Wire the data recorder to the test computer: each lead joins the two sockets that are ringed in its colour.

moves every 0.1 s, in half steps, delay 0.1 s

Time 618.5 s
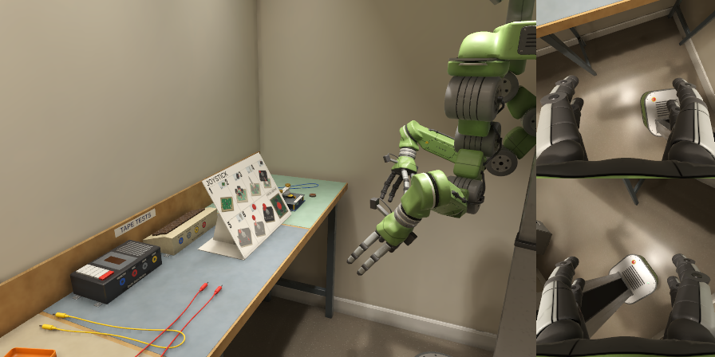C518 R616625580471584455472538588126t518426647i518574647m482574647r482426647e700590574 L566625476465585541573497569126t518574647i518426647m482426647r482574647e635596506

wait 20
Re500498500 Le497510497
Rt500501500i500499500m500499500r500501500 Lt500499500i500501500m500501500r500499500
R497496508503498500500t500507500i500494500m500494500r500506500 L491490508494512505500t500493500i500507500m500507500r500493500
R487488519504496502500t500512500i500488500m500488500r500512500 L477480520486530515500t500488500i500512500m500512500r500488500
R475482538510494502500t500511500i500489500m500489500r500511500 L464470529477546523500t500489500i500511500m500511500r500489500
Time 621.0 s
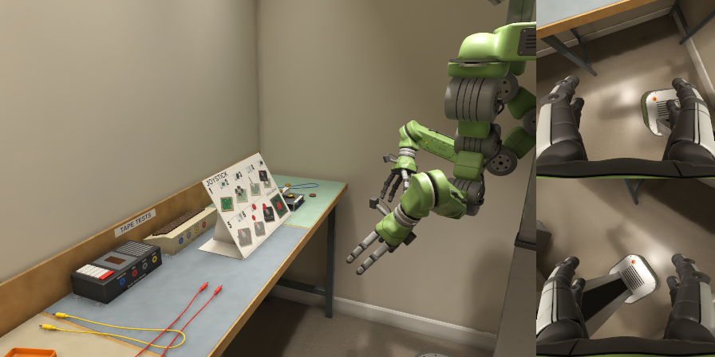C518 R615624582471585456471537589123t518431647i518570647m482570647r482430647e698590575 L564624477466585540577501564123t518570647i518431647m482431647r482569647e634597505

R462474557514490501500t500509499i500490499m500490499r500510499 L455464537473556526500t500491500i500511500m500511500r500489500
R450468570517486501500t500506500i500489500m500489500r500511500 L452462542471560528500t500494500i500511500m500511500r500489500
R445464577520486501500t500505500i500489500m500489500r500511500 L453460546470562529500t500495500i500511500m500511500r500489500
R444464578521486503500t500505500i500488500m500488500r500512500e425482544 L460460551470562526500t500495500i500511500m500511500r500489500
R444462578521486503500t500507500i500489497m500489497r500511497e423482546 L466458556470562526500t500493499i500511497m500511497r500489497
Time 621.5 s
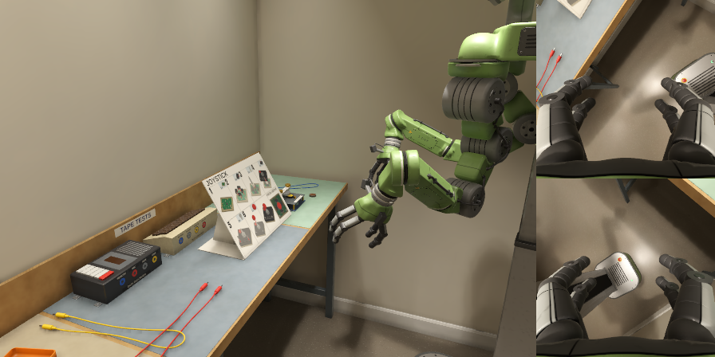C518 R603617599474590465461524589092t518444647i518552647m482552647r482448647e680585586 L552614488465587536594533511092t518556647i518448647m482448647r482552647e631595501

R445462580521484503500t500508500i500489493m500489493r500511493e426470546 L475458562470562526500t500492500i500511493m500511493r500489493e496494498
R446462579521484500500t500508500i500487487m500487487r500513487e429460543 L480460565470562526500t500492500i500512488m500512488r500488488e496500498
R446462579521484500500t500508497i500488487m500488487r500512487 L482460571471564525500t500491497i500512486m500512486r500488486
R446462579521484500500t500509494i500489491m500489491r500511491 L486458576472564522500t500491493i500511490m500511490r500489490
R445462580521484500500t500509490i500490496m500490496r500510496 L488458577472562522500t500491490i500511495m500511495r500490495
